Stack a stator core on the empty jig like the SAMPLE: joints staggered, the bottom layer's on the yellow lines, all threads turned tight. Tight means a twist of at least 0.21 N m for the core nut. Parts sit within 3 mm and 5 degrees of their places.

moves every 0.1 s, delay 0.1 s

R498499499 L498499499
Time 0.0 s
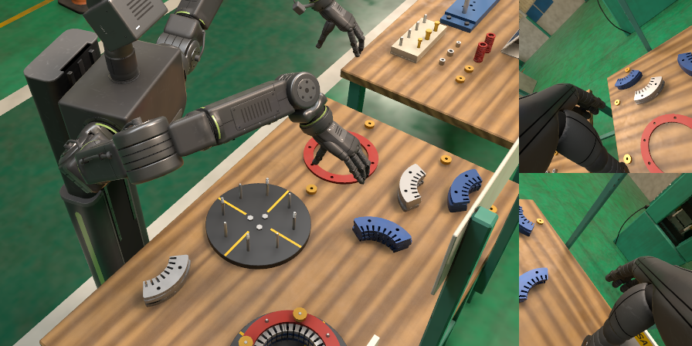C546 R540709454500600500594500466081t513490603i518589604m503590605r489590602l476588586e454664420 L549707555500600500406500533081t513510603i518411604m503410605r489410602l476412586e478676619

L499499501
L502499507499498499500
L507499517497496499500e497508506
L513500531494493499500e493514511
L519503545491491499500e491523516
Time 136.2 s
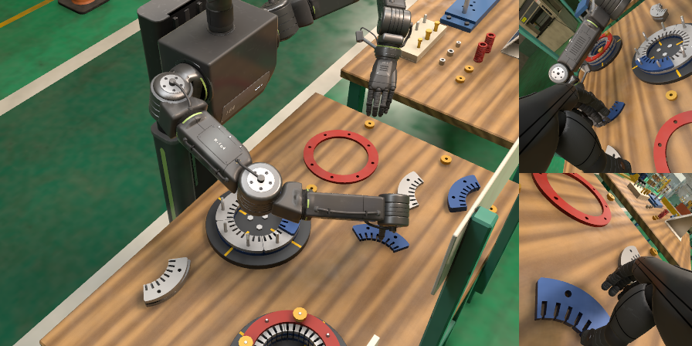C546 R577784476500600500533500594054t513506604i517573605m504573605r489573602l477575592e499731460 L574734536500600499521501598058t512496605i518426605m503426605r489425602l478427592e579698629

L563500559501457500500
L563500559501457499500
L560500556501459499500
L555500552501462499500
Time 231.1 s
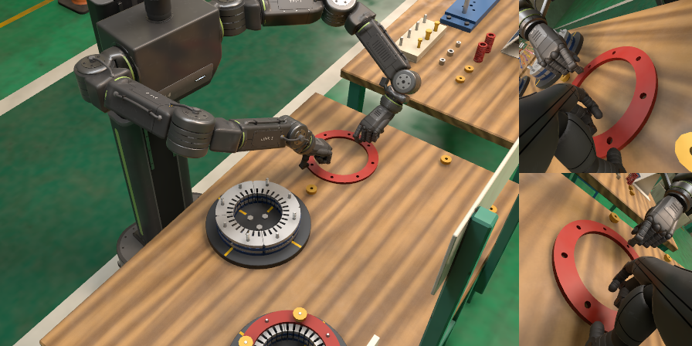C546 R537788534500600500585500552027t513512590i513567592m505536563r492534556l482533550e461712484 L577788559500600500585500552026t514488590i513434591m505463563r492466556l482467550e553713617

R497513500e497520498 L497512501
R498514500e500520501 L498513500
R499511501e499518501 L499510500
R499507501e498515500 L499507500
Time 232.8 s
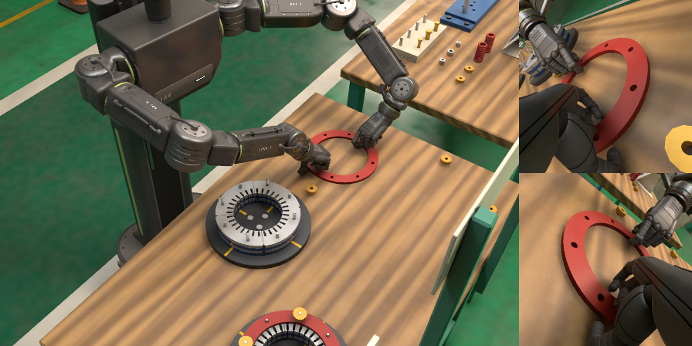C546 R537794534500600500585500552027t513512590i513567591m505536563r492534556l482533550e460721483 L577794559500600500585500552026t514488590i513434591m505463563r492466556l482467550e553716616

Rt500504500i500496501 Lt500496500i500505500
hold
Rt501504500i501495501 Li500505500
Ri501495500 Lt500498500i500505500
Ri501495500 Li500505500
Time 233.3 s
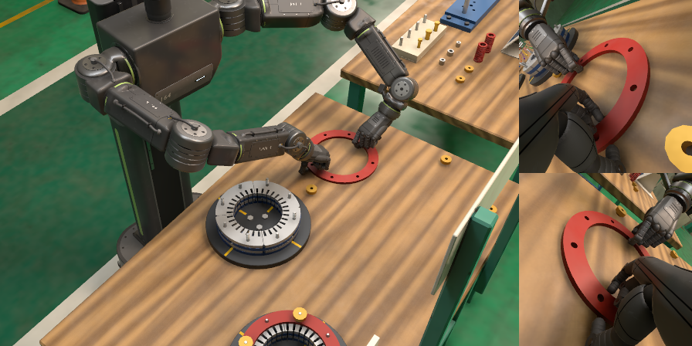C546 R537794534500600500585500552020t514516590i514562592m505536563r492534556l482533550e460721483 L577794559500600500585500552020t514484590i514439591m505463563r492466556l482467550e553716616

Ri500495500 Lt500498500i500500501
Rt499498500i500499500 Lt501496500i500499500
Rt500502499i501496498m500500498r500500498l500500499 L499499501t501496500
Rt500506499i501493497m500500497l500500498 Lt501496500
Rt500509498i501491496r500500497 Lt500497500
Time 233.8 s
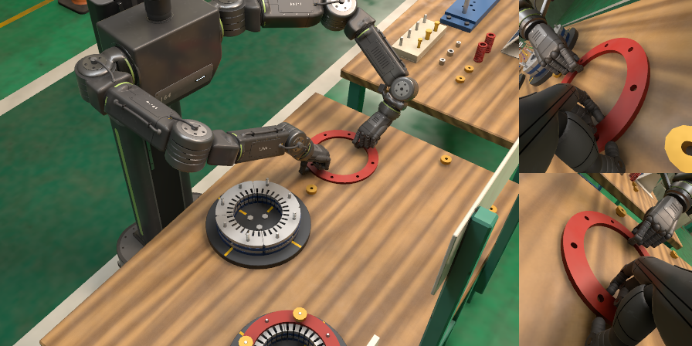C546 R537794534500600500585500552019t514516590i514559592m505536563r492534556l482533550e460721483 L577794559500600500585500552017t514481590i514439592m505463563r492466556l482467550e553716616

Ri501492497m500500497l501500498
Rt501508498i502489497r500500498l501500498 Lt500498500
Rm500500497r500500498 Li500501500
R499499500t501509497i502489496r500500498l500500498 Lt500498500
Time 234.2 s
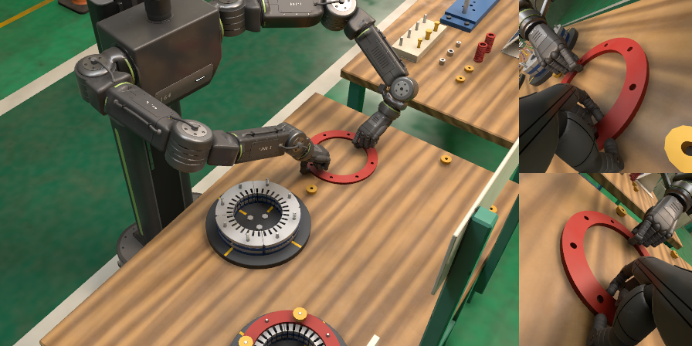C546 R537794534500600500585500552014t514520590i514557591m505536558r492534552l483533547e460721483 L577794559500600500585500552014t514477590i514438592m505463563r492466556l482467550e553716616

Rm501500497r500500498l500500498 Lt500501500i501503499
Rr500500498 Lt500497498i501507497m500500498r500500498l500500498
Lt501493497i502511496m500500497
Rm500501498r500501498l500501498 Lt501492497r500500497l501500498
R498496500 L498495500m500500497l501499498
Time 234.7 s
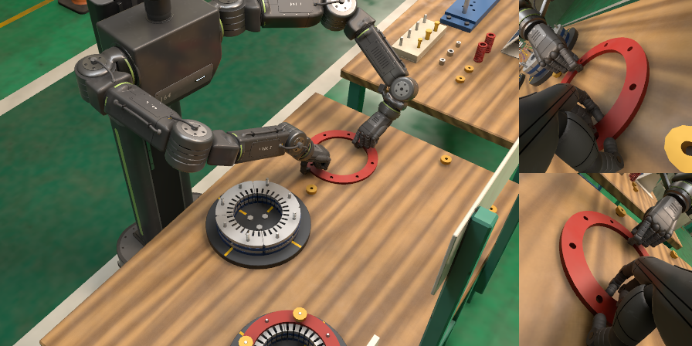C546 R537794534500600500585500552014t514521590i515557592m506536555r492534549l482533545e460721483 L577794559500600500585500552012t515477590i514440591m505463560r492466554l482467548e553716616

R497490500 L498489500i501510497r500500498
R494479495 L494478496t500492497m500500497r500500498l500500498
R487467488r499501499l500501499 L487466489r500500498l500500498
R477457476500499500500 L476456478500499500500e499481504
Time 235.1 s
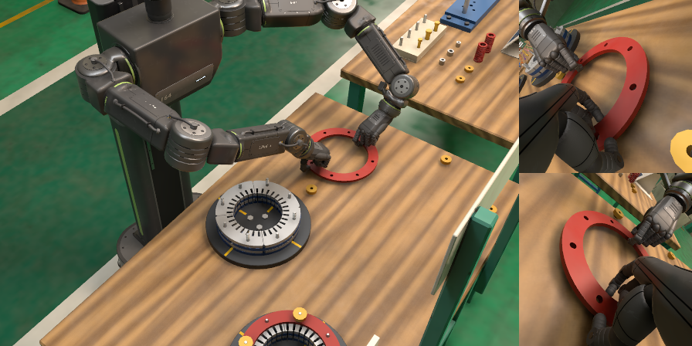C546 R537790533500600500585500552014t514521591i515557592m506537553r492534548l482534543e459720482 L577790558500600500585500552012t515477590i514440591m505463557r492466551l482466546e553715617

R466451465500498500500 L465451467m500500498r500500498l500500498e499477501
R459452455 L457451459500498501500e500476494
R454455450500498500500 L452455454500498501500m500500498r500499498l500499498
R452465448500498501500 L450464452500497501500
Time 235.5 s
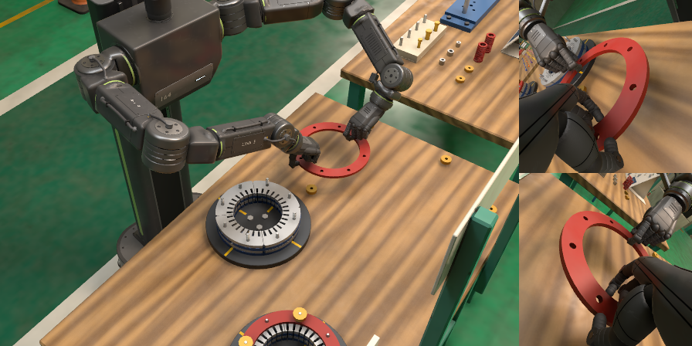C546 R528777524501600500585500553014t514521591i515557592m506537553r491535547l482535542e449711472 L568778550501600500585499553012t515476590i514440591m505463555r492466549l482466544e553708619

R451477448500497501500e440491468 L450476451m500499498r500499499
R451488448500497501500e441499473 L449487451499497500500
R452495447500497501500e440503477 L449494451e502497467
R452498447e439508481 L449497451499498500500r499499499
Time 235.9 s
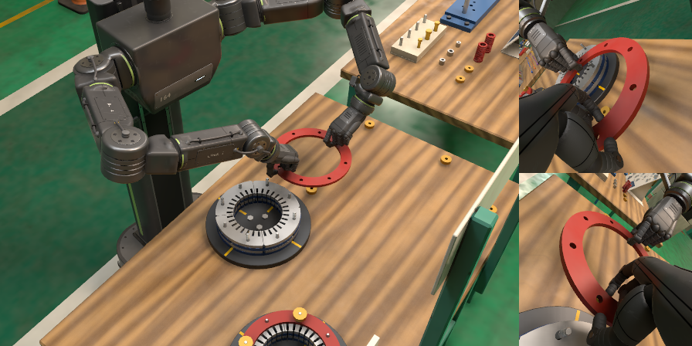C546 R513768508501600500583500556014t514521590i515557592m506537553r491535547l482535542e430706461 L553769534500600501583499556012t514476590i514440592m505462553r492465548l482465543e553703612

R451499447500498501500e441508486 L449498451499498501500
R451499447500498500500e441508490 L449499451499497501500
R452499447500497500500 L449499451
R453500449 L451500452499497500500
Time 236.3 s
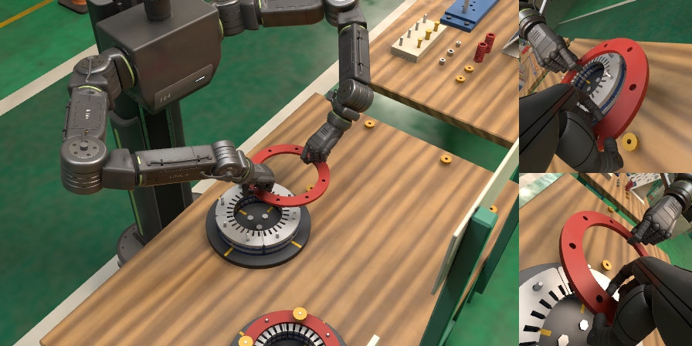C546 R496768488501600500582499558014t514521590i515558592m506537553r491535547l482535542e410708456 L535768516500600500581499558012t514476590i514440592m505462553r491464547l482465543e553702600

R456503451500498501500 L453501455
R462506459500498501500 L460505461e489500455
R471511469 L469510471499499501500e490503463
R482511481 L480511482500499501500e493504476
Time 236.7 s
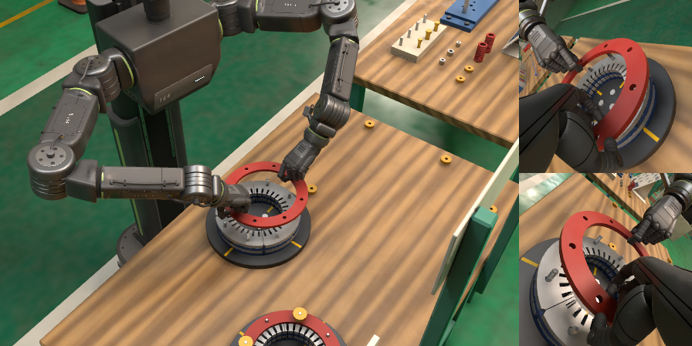C546 R483769473501600500580499560014t514521590i515558592m506537553r491535547l482535542e394712456 L520769502501600500580499560012t514476590i514440592m505462553r491464547l482465543e551701584

R491507491 L490508492
hold
R499500501 L499501501499500500500
hold
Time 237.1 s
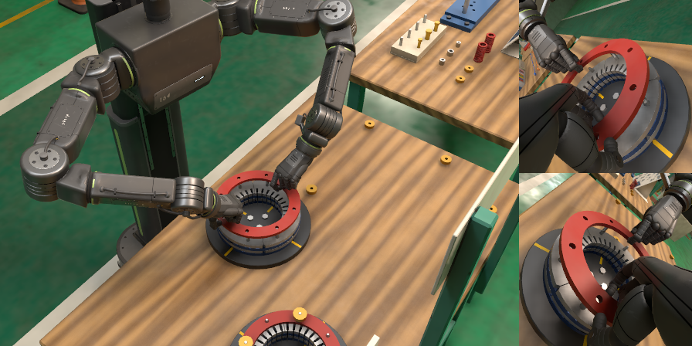C546 R479772469500600500580500560014t514521590i515558592m506537553r491535547l482535542e390713456 L517772498500600501580500560013t514476590i514440592m505462553r491464547l482465543e549701578

Rt501508497i502488494r500501500
hold
R501499502 L501499502
R501500502 L502500502
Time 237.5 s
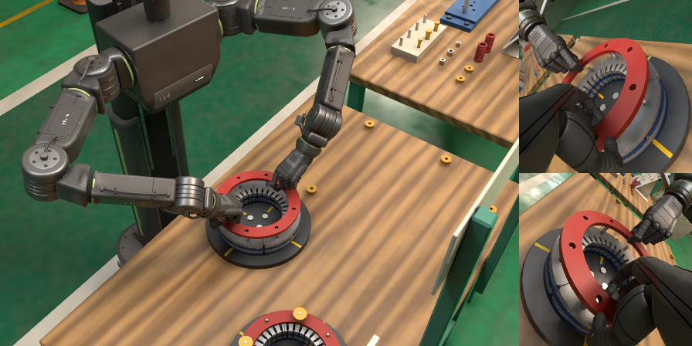C546 R479772469500600500580500560014t514521590i515557592m506537553r491536547l482535542e390714456 L517772498500600500580500560013t514476590i514440592m505462553r491464547l482465543e549701578

R501501503 L502502502
R500503502 L501504502
R500505502 L500505501
R500505501 L500505501
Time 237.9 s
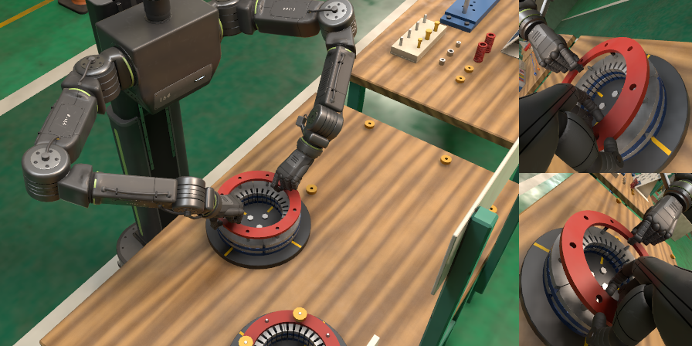C546 R480773470500600500580500560014t515521590i515557592m506537553r491536547l482535542e390714456 L517773498500600500580500560013t514476590i514440592m505462553r491464547l482465543e549702579

R500505501 L499505501
R499505501 L499505502
R499505501 L499505502
R499504501 L500504501
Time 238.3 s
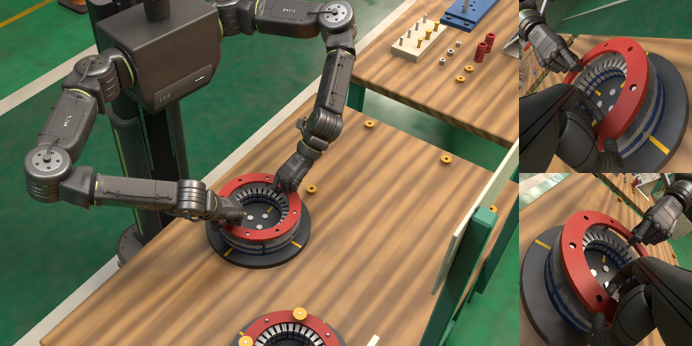C546 R480775470500600500580500560014t515521590i515557592m506537553r491536547l482535542e391715456 L517775498500600500580500560013t514477590i514440592m505462553r491464547l482465543e549703578

R500504501 L500504501
R500505501 L500505501
R500505501 L500505502
R499505501 L500505502
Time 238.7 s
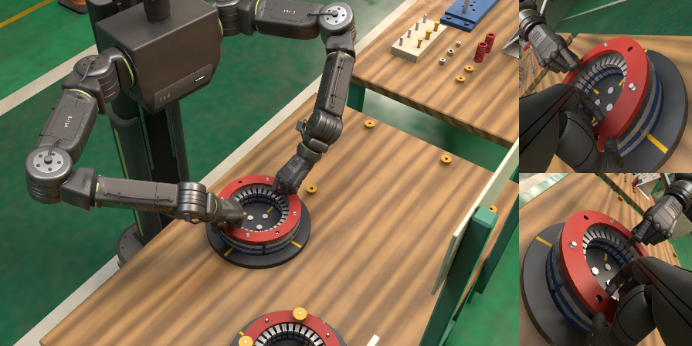C546 R480777470500600500580500560014t515521590i515557592m506537553r491536547l482535542e391715456 L517777498500600500580500560013t514477590i514440592m505462553r491464547l482465543e549705578

R499505501 L500505501
R499505501 L500505501
hold
hold
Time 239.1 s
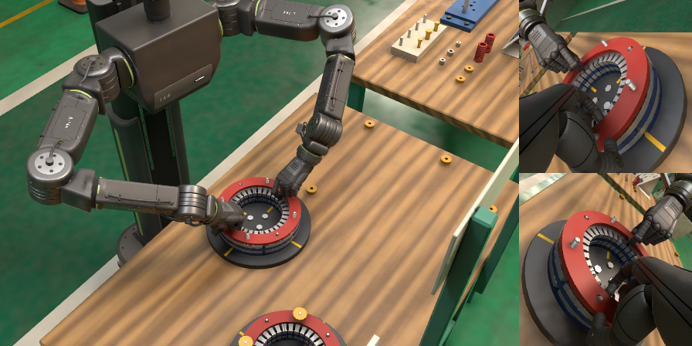C546 R480779470500600500580500560014t515521590i515557592m506537553r491536547l482535542e391716456 L518779498500600500580500560013t514476590i514440592m505462553r491464547l482465543e549706577

hold
L499499502
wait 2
Rt500504499i500493497 Lt501496498i501505498
Rt501500500i500499500 L500499502t500499500i500501500
Rt500499500i500501500 Lt500501500i500499500
Rt500498500i500502500 Lt500502500i500499500
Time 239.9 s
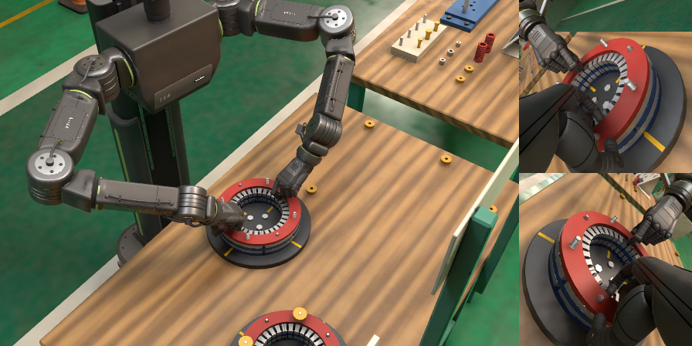C546 R480779470500600500580500560015t515521591i515558592m506537553r491536547l482535542e391717456 L517779498500600500580500560014t515477590i514439592m505462553r491464547l482465543e549706577

Rt499497500i500502499 Lt500503501i500498500
R500500502t499497500i500502500 Lt500503500i500498499
Rt499493500i499508499m500499503r500500501l500499503 Lt497508501i499493499m500501503r500500501l500500502
Rt499493500m500499506r500498505 Lt497508500i499495500m500500505r500502505l500501503
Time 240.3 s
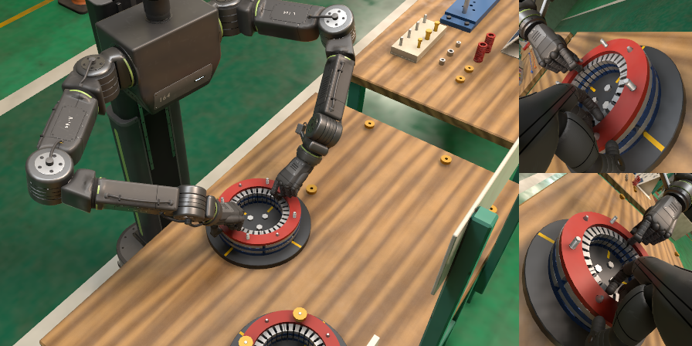C546 R480779470500600500580500560020t514517591i515561592m506537553r491536547l482535542e391717456 L518779498500600500580500560018t514480591i514436592m505462553r491464547l482465543e549706578

Rm500499506r500499504l500498505 Lt498507500i500497500m500500505l500502505
Ri499502500m500500505l500499503 Lm500500505r500501502
Rm500501503r500499503 Lm500501504r500500502l500500502
Rl501500501 Lm500501503l501500501
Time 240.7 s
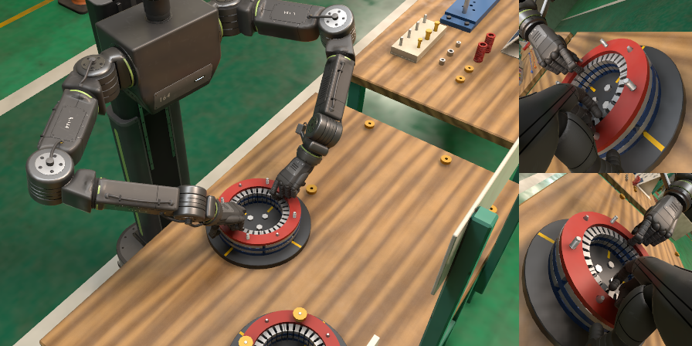C546 R480779470500600500580500560029t513511591i513568591m506536560r491535552l481533547e391717456 L518779498500600500580500560028t512488591i513432592m505463559r491466552l481467548e549706578

Rm499500501r500499503l501500501 Lt501501500m500500502l501500501
Rl501500501 Lr500500502l501500501
R499496501m500500501l500500501 L499496501l500500501
R499490501l500500502e499494500 L499491501r500500502l500500501
R499480501e499488499 L499480501
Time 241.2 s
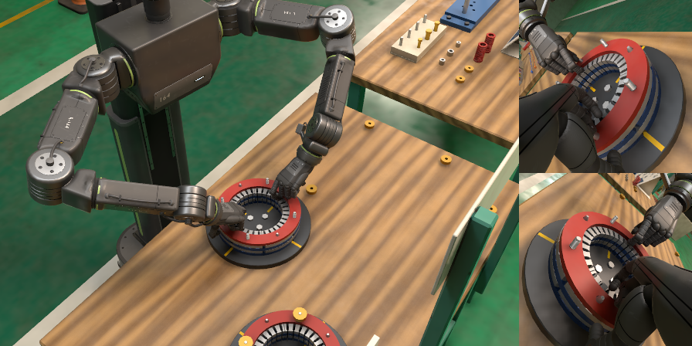C546 R480779470500600500580500560029t513511591i513568591m505536562r491533555l482533549e391717456 L518779498500600500580500560029t513489591i513432592m505463562r491466554l482467549e549706578

R500468501 L500469501e499482504
R500465501 L500464501
R500467501499500500500 L500467501
R499477501 L499477502500501500500
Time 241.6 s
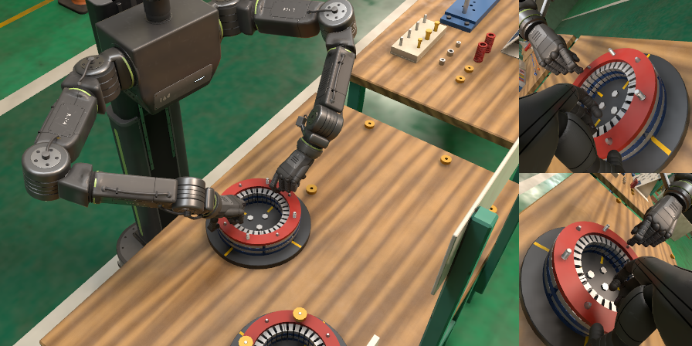C546 R480771470500600500580500560029t513511591i513568591m505537562r491533555l482533550e390712456 L518771498500600500580500560029t513489591i513432592m505463562r491466555l482467550e549702579

hold
hold
hold
hold
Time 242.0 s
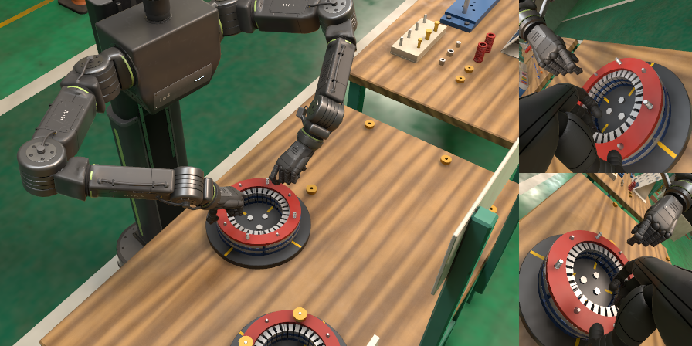C546 R480766470500600499580500560029t513511591i513568591m505537562r491533555l482533550e390710456 L517766498500600500580500560029t513489591i513432592m505463562r491466555l482467550e549699580

hold
hold
R500499502
R501499502 L501500502
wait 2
R500500502
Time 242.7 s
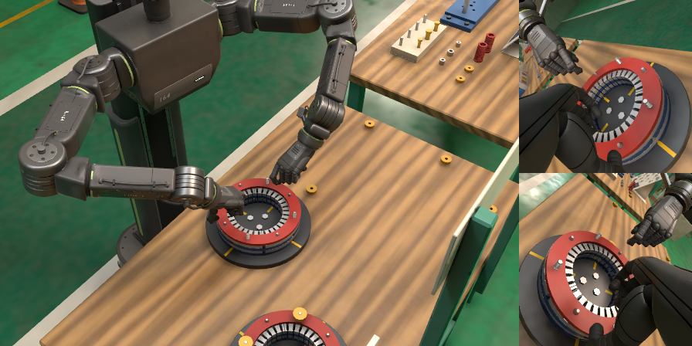C546 R480766470500600499580500560029t513511591i513568591m505537562r491533555l482533550e390710456 L518766498500600500580500560029t513489591i513432592m505463562r491466555l482467550e549699580

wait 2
Li499500501
Lt501503506i499495508
Lt502511512i499487512
Lt500517511i500484510
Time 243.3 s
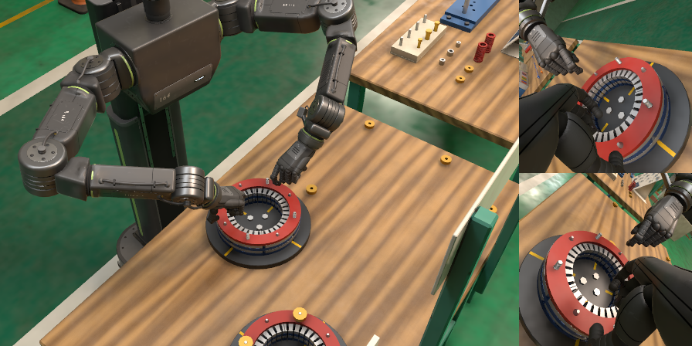C546 R480766470500600499580500560029t513511591i513568591m505537562r491533555l482533550e390710456 L518766499500600500580500560030t513490593i512430595m505463562r491466555l482467550e549699580

Lt500516506i501488504
Lt500511501
Lt499504499i500497499
Lt499502499
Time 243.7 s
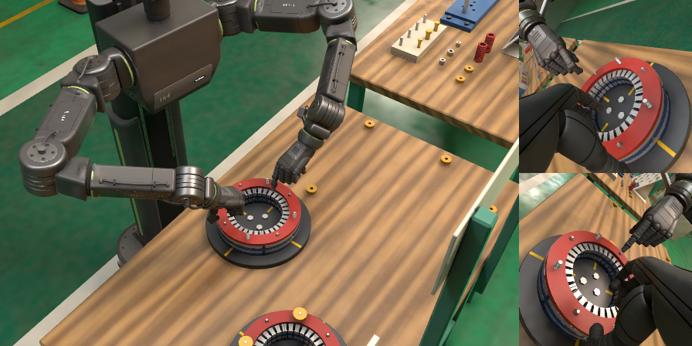C546 R480766470500600499580500560029t513511591i513568591m505537562r491533555l482533550e390710456 L518766499500600500580500560059t514510604i513413604m505463562r491466555l482467550e549699580

Lt499501500
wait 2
Rt500499502i499502503
Rt501494509i499508510
Rt501487512i499515512
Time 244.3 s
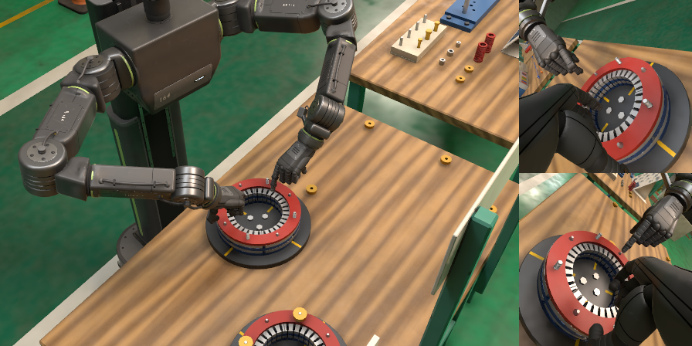C546 R480766470500600499580500560031t513510592i513570594m505537562r491533555l482533550e390710456 L518766499500600500580500560061t513511603i512411603m505463562r491466555l482467550e549699580

Rt499482509i501517507
Rt500486504i501509503
Rt500492500i501504500
Rt500497500i500501500
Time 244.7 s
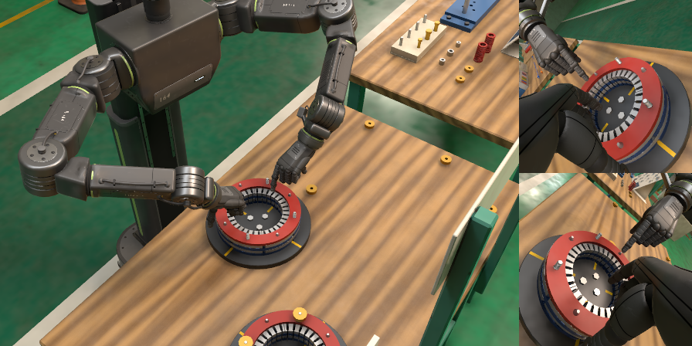C546 R480766470500600499580500560059t513491604i513588604m505537562r491533555l482533550e390710456 L518766499500600500580500560061t513511603i512411603m505463562r491466555l482467550e549699580

hold
hold
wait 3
R506498506500499500500t500504501i500492501 L504493506500496500500
R514496513500498500500t500509501i500487501 L510484513500492500500
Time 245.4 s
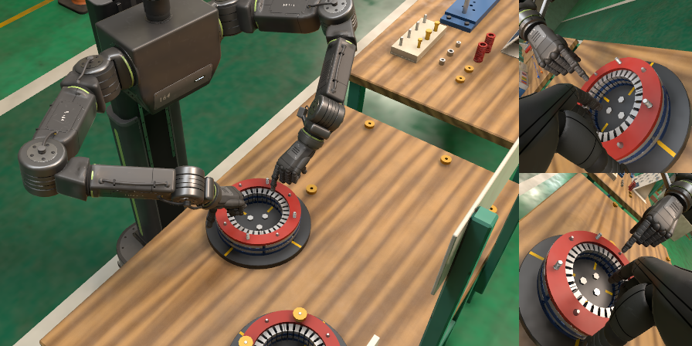C546 R480766470500600499580500560061t513490603i513589604m505537562r491533555l482533550e390710456 L518766499500600500580500560061t513511603i512411603m505463562r491466555l482467550e549699580

R530496525500495500500t500514501i500485501 L521469527500484500500e505477539
R545497537500493500500t500513500i500487500 L531456541500476500500e504469559
R557498547500490500500t500512500i500494500 L541447553500468501500e500466575
R564499553500489500500t500505500i500495500 L547444560500464501500e497478586
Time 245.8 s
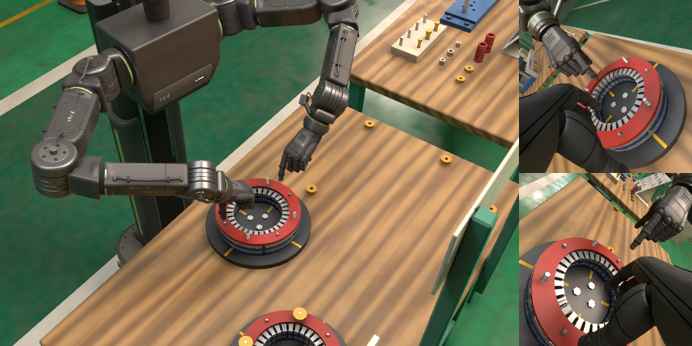C546 R486765474500600500578500563042t513501605i513574605m505537562r491533555l482533550e399709455 L522760503501600500573500568061t513511603i512411603m505463562r491466555l482467550e550693590

R568499556500489499500t500501500i500499500 L550445563500461501500e493493589
R569499557500488499500t500505500i500494500m500500499l500500499 L551449564500460501500e490507585
R569499557500488499500t500501500i500499500m499500500l501500500 L551461564500460500500e488522577
R567501555500488499500t500503500i500497500m499500500 L551474564501460500500e485528571
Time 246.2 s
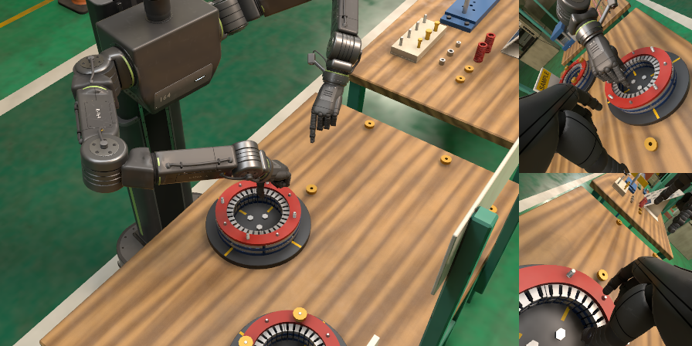C546 R506765490499600500570501571031t513508605i513568605m505537562r491533555l482533550e424709459 L537743521500600499541501591061t513511603i512411603m505463562r491466555l482467550e549688619

R560508550500490499500t500501500i500502500 L551486564501459500500
R549518541500492499500 L551494564501459500500
R533533528500495499500 L548498560501461500500
R518544516500497499500m501500500 L543499554501465500500
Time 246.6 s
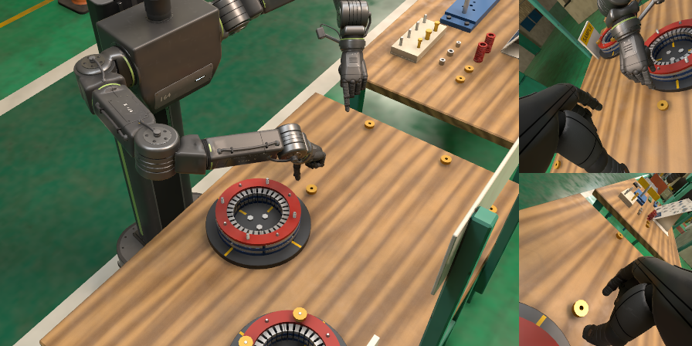C546 R530767509499600500559501581028t513512605i513567605m504537562r491533555l482533550e447713471 L556734544500600499492501600061t513511603i512411603m505463562r491466555l482467550e544698641

R507545507 L534499542501473500500
R501537502e507522509 L523499530501481500500
R499522500e504511505 L513499517501489499500
R499510500500500499500
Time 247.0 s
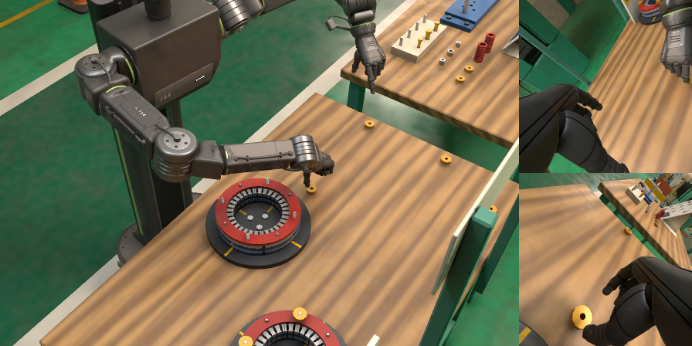C546 R535781513499600500557501582028t513512605i513567605m505537562r491533555l482533550e453722476 L569734559499600499460501592061t513511603i512411603m505463562r491466555l482467550e539708651

hold
hold
hold
hold
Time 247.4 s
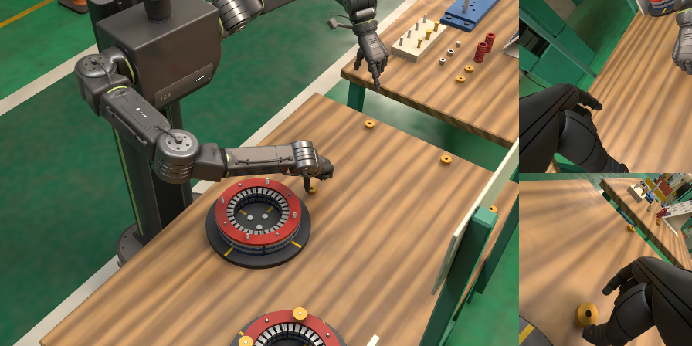C546 R535783513500600500557500582028t513512605i513567605m505537562r491533555l482533550e453723477 L570734561500600500456500590061t513511603i512411603m505463562r491466555l482467550e538709651

hold
R498499499
L497499500
hold
R498499499
hold
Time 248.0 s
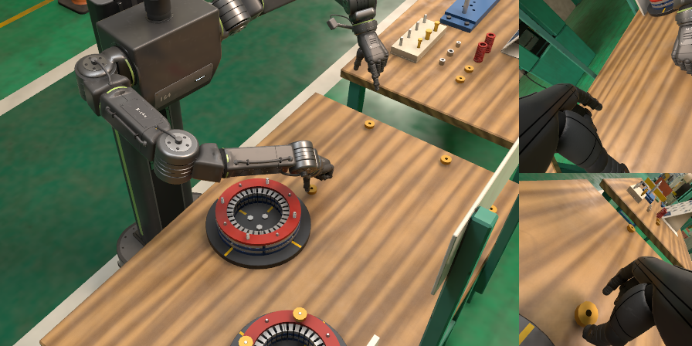C546 R535783513500600500557500582028t513512605i513567605m505537562r491533555l482533550e453723477 L570734561500600500456500590061t513511603i512411603m505463562r491466555l482467550e538709651

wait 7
R497502500
R495505500
R495511500
R496515500
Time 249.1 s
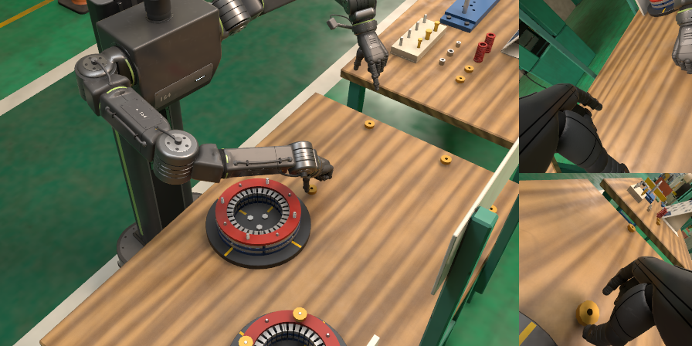C546 R534784512500600500557500582028t513512605i513567605m505537562r491533555l482533550e453724476 L570734561500600500456500590061t513511603i512411603m505463562r491466555l482467550e538709651

R498514500
R498511500
R498506501
hold
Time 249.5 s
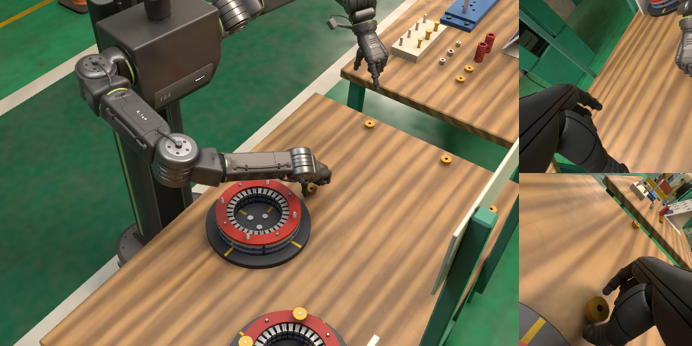C546 R534788512500600500557500582028t513512605i513567605m505537562r491533555l482533550e452726477 L570734561500600500456500590061t513511603i512411603m505463562r491466555l482467550e538709651

R499500500
R499500500
hold
hold
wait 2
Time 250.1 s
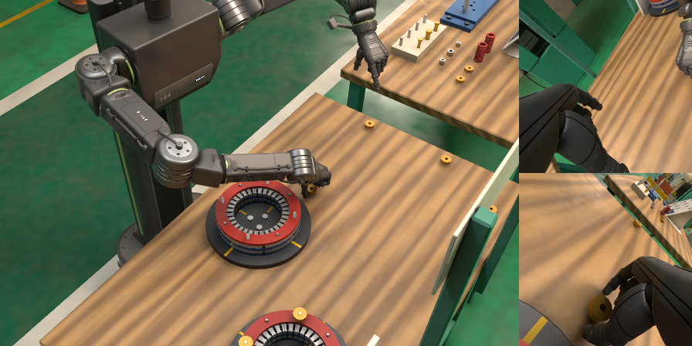C546 R534790513500600500557500582028t513512605i513567605m505537562r491533555l482533550e452727477 L570734561500600500456500590061t513511603i512411603m505463562r491466555l482467550e538709651

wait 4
Rt500502500i500499500
Rt500505500i500495500
hold
Rt500505500i500495500
Rt500504500i500495500
Rt500504500i500495500
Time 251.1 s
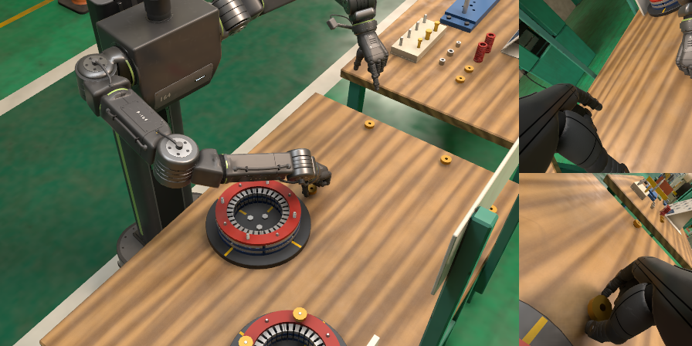C546 R534790513500600500557500582020t513517605i513562605m505537562r491533555l482533550e452727477 L570734561500600500456500590061t513511603i512411603m505463562r491466555l482467550e538709651

Rt500504500i500495500
Rt499504500i500495500
Rt499502499i500498499
Rt500509498i501491498m500500499r500501499l500500499
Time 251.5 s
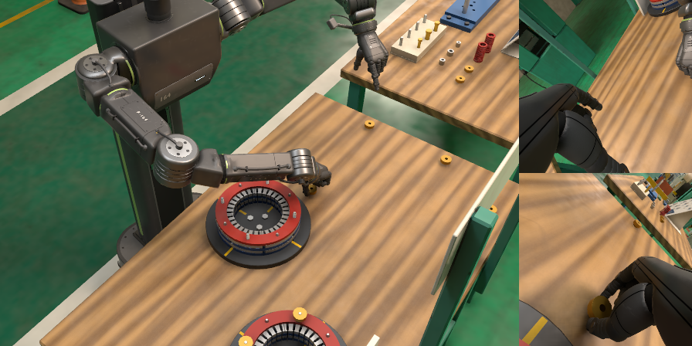C546 R534790513500600500557500582015t513520605i513558606m506537562r491533555l482533550e452727477 L570734561500600500456500590061t513511603i512411603m505463562r491466555l482467550e538709651

Rt501516496i502485496m500500497r500500497l500500498
Rt502518495i503483495
Rt502519495i503482495m500500497l501500498
R498493500i502482494m500500497r500500498l501500498
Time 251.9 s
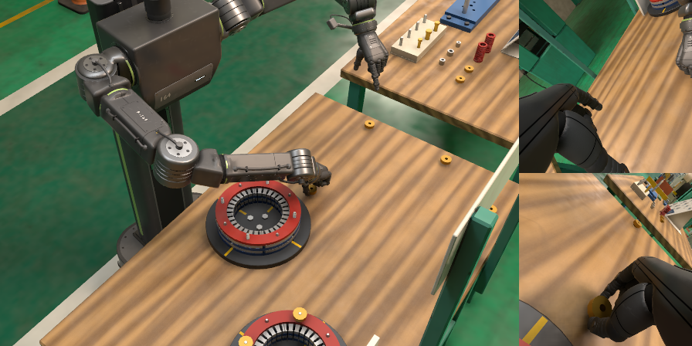C546 R534790512500600500557500582013t513521604i513556605m506537560r492534553l482533548e452727477 L570734561500600500456500590061t513511603i512411603m505463562r491466555l482467550e538709651

R498485500r500500498
R498471500m500500497r500500498l500500498
R496458499e498474493
R486447495m500500498r500500498l500500498
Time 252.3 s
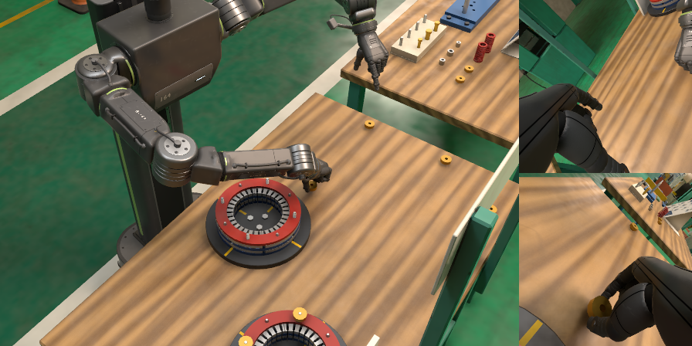C546 R534784512500600500557500582013t513521605i512556605m506537556r492533551l482533546e452725476 L570734561500600500456500590061t513511603i512411603m505463562r491466555l482467550e538709651

R473442490m500500498r500501498
R455447483
R440456477e445470465 L498499499
R429470472m500501499r500501499l500501499
